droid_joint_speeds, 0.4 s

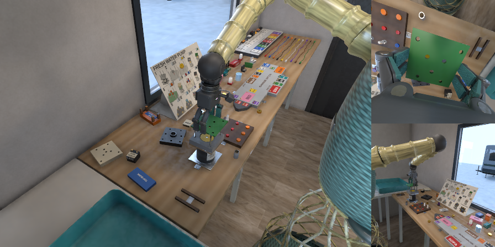R joints 111 26 63 120 -81 -66 -90, 579 14 195, 0 0 -100, 4 100 0, 103. Torso joints 713. Base. Camera 283 644 744, 41 -66 -63, -85 -53 0

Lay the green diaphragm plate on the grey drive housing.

[-0.03, -0.01, -0.03, -0.03, -0.03, 0.03, -0.04, 0.17, 0.000, 0.000, 0.000, 0.000]
